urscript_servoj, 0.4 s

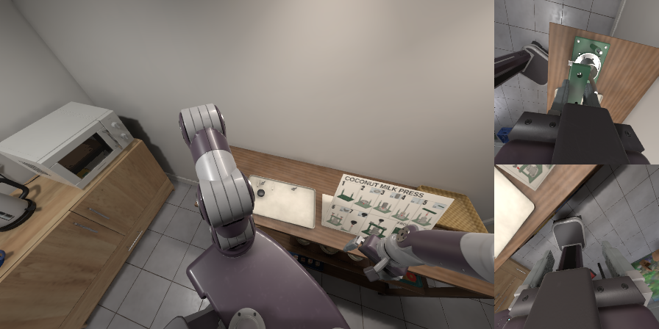R joints -11 15 2 138 0 24 11, 321 -139 264, 0 0 -100, 0 -100 0, 94. L joints 68 0 60 82 1 38 52, 191 514 220, 1 0 -100, 86 51 1, 29. Torso joints 824. Base. Head 47 52. Camera -8 57 873, 42 45 -79, 73 -68 0
servoj([-0.1862, 0.2671, 0.0413, 2.4137, 0.0009, 0.4208, 0.1853]) # right
rq_move(0) # right
servoj([1.1921, -0.0021, 1.0479, 1.4285, 0.0131, 0.6656, 0.9047]) # left
rq_move(175) # left
set_torso([0.824])
set_base([0.000, 0.000, 0.0000])
set_head([0.8205, 0.9092])

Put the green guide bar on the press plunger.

servoj([-0.1855, 0.2669, 0.0415, 2.4142, -0.0009, 0.4201, 0.1863]) # right
servoj([1.2491, 0.0443, 0.9756, 1.3567, 0.0000, 0.7609, 0.8493]) # left
rq_move(254) # left
